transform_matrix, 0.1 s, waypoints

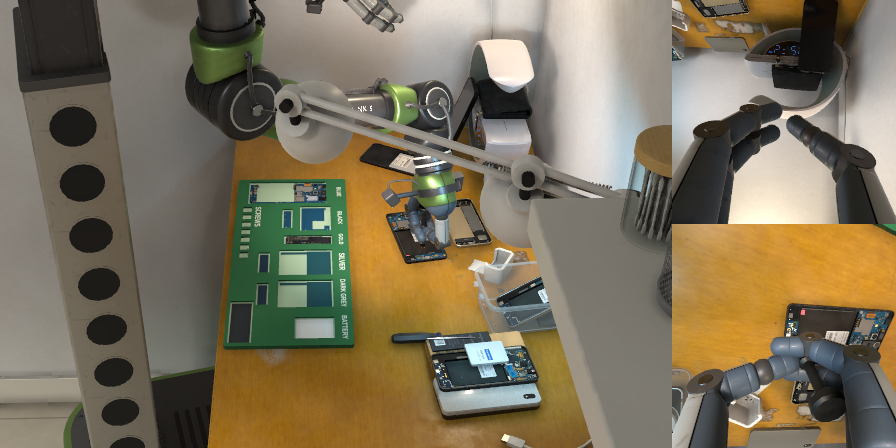R 405 -146 52, 1 16 -99, -12 98 16, 0, tips 0 4 125, 12 -1 128, -12 4 128. L 438 165 302, 71 -29 -64, 35 94 -4, 4, tips 0 11 146, 12 -10 147, -12 -10 147. Base. Camera -116 -1398 1054, 23 78 -58, 96 -28 0
right matrix: -0.993 -0.120 0.008 0.405 -0.118 0.980 0.161 -0.146 -0.028 0.159 -0.987 0.052; gripper: 0.000; thumb: 0.000 0.004 0.125; index: 0.012 -0.001 0.128; middle: -0.012 0.004 0.128
left matrix: -0.607 0.352 0.712 0.438 0.199 0.935 -0.293 0.165 -0.769 -0.036 -0.638 0.302; gripper: 0.004; thumb: 0.000 0.011 0.146; index: 0.012 -0.010 0.147; middle: -0.012 -0.010 0.147
base: 0.000 0.000 0.000

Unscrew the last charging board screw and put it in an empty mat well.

right matrix: -0.546 0.825 0.145 0.393 0.837 0.543 0.067 -0.141 -0.023 0.159 -0.987 0.053; thumb: 0.000 0.018 0.112; index: 0.012 -0.015 0.119; middle: -0.012 -0.007 0.121
left matrix: -0.607 0.352 0.712 0.438 0.199 0.935 -0.293 0.165 -0.769 -0.036 -0.638 0.303; gripper: 0.005; thumb: 0.000 0.012 0.146; index: 0.012 -0.011 0.147; middle: -0.012 -0.010 0.146
